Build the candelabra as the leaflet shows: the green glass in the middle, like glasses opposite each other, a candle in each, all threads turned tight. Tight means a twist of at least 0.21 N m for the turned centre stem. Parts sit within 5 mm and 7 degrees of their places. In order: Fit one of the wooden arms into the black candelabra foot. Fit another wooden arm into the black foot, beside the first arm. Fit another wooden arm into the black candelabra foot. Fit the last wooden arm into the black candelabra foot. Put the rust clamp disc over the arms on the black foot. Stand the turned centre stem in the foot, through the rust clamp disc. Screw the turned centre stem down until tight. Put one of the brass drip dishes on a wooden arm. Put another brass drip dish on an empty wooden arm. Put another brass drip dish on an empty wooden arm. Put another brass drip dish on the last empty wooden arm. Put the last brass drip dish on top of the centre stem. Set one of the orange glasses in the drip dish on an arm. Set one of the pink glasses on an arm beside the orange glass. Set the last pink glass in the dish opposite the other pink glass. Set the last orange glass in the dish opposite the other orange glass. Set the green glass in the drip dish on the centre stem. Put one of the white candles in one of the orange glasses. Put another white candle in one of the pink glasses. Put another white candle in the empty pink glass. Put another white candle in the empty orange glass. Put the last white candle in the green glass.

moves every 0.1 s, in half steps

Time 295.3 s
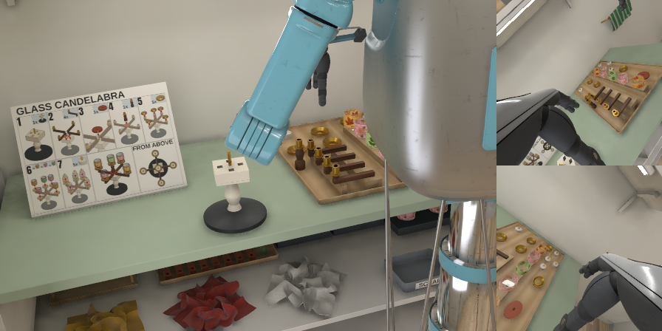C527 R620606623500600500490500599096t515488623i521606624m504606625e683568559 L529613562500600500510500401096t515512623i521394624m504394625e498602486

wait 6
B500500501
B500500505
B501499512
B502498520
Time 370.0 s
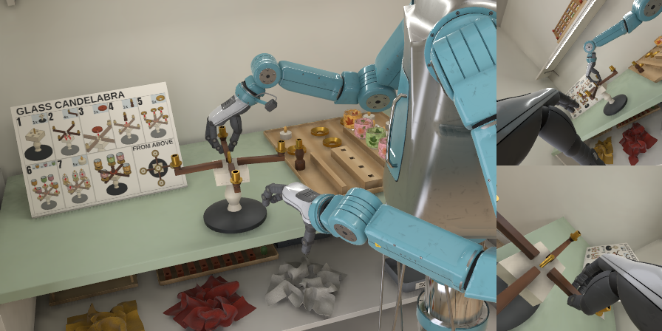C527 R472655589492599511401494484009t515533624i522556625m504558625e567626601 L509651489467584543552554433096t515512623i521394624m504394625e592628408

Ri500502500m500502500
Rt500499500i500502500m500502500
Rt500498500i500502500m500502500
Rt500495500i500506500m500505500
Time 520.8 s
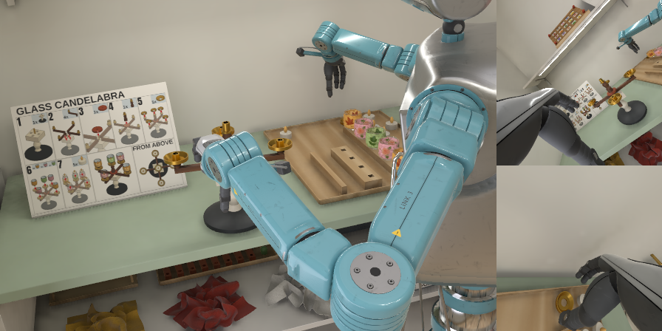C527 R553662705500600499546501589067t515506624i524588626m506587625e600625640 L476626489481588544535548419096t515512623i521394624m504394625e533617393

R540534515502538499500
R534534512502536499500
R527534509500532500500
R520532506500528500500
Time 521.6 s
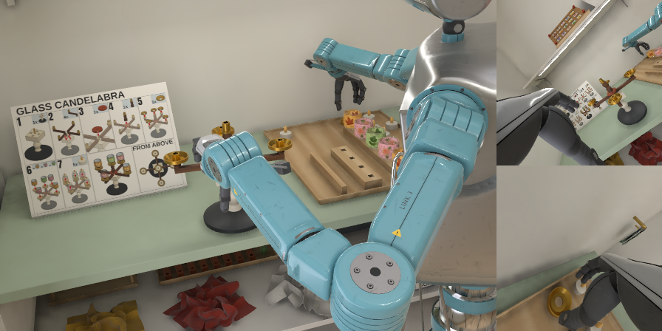C527 R563677709500600500579500562067t515506624i524588626m506587625e592628638 L476626489481588544535548419096t515512623i521394624m504394625e533617393

R503516501500502500500
R500504500
hold
hold
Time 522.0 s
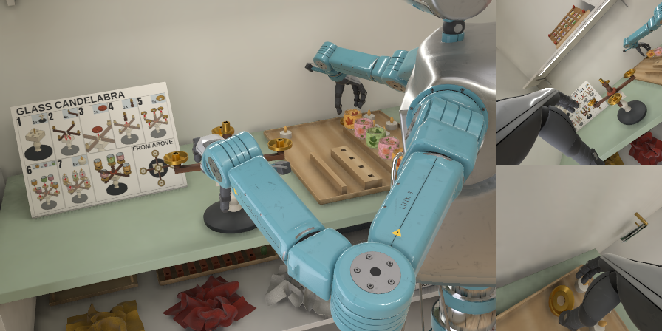C527 R564679709500600500579500561067t515506624i524588626m506587625e592629637 L476626489481588544535548419096t515512623i521394624m504394625e533617393

hold
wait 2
R500512500
R500526500
R500538500500502500500
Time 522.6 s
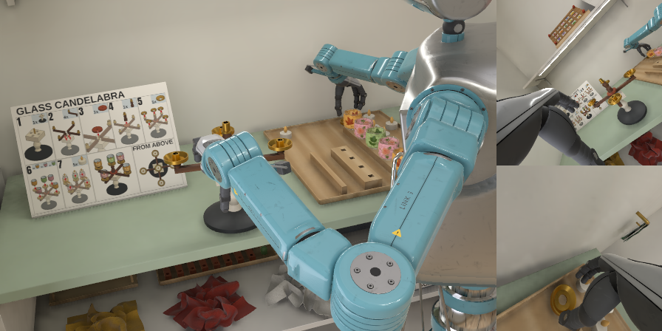C527 R564680709500600500579500561067t515506624i524588626m506587625e591629637 L476626489481588544535548419096t515512623i521394624m504394625e533617393

R498542501
R500536500
R500526500t500504500i500498500m500497500
R500516500t500506500i500496500m500495500
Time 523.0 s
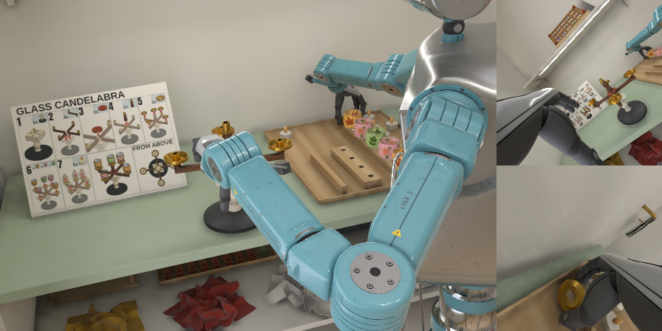C527 R564688709500600500580500560066t515506624i524588626m506587625e588630635 L476626489481588544535548419096t515512623i521394624m504394625e533617393

Rt500506500i500496500m500495500
R500502500t500505500i500496500m500495500
Rt500505500i500495500m500495500
Rt499500500i500495500m501500500
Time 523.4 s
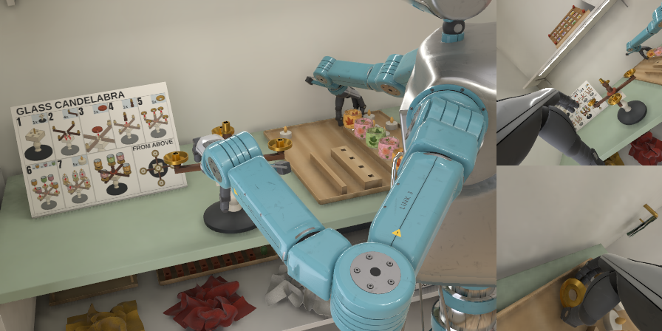C527 R564690709500600500580500560055t515512624i524582626m506582625e587631635 L476626489481588544535548419096t515512623i521394624m504394625e533617393

Ri500495500m500501500
Rt500503500i500499500m500498500
Rt501509500i500499500m500496500
hold
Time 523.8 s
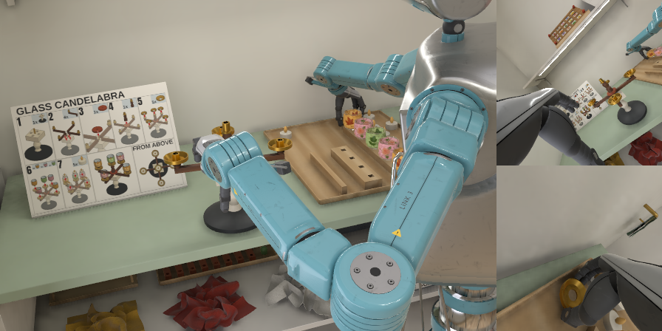C527 R564690709500600500580500560055t515511624i524580626m507581625e587631635 L476626489481588544535548419096t515512623i521394624m504394625e533617393

Ri499497500m500496499
hold
hold
R496484498500498500500
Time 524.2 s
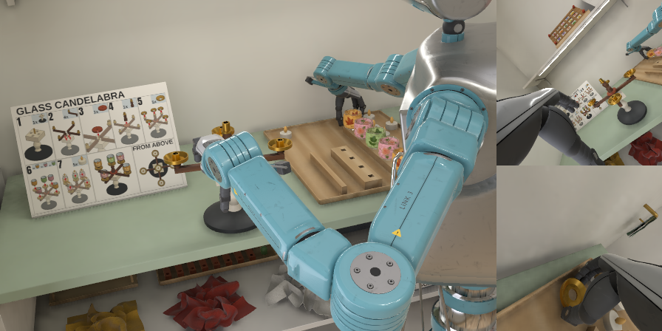C527 R564690709500600500580500560053t515513624i524581626m507581625e587631635 L476626489481588544535548419096t515512623i521394624m504394625e533617393

R488466496500494500500
R461456487500484500500
R435454475499474498500e498494501
R417452465499468498500
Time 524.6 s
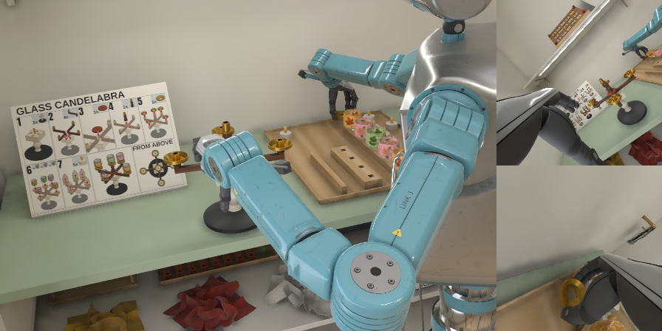C527 R558683706500600500574500567053t515513624i523581626m507581625e589630636 L476626489481588544535548419096t515512623i521394624m504394625e533617393

R412452458500466500500
R412452454500466500500
R415452452500466500500
R417454446500464500500
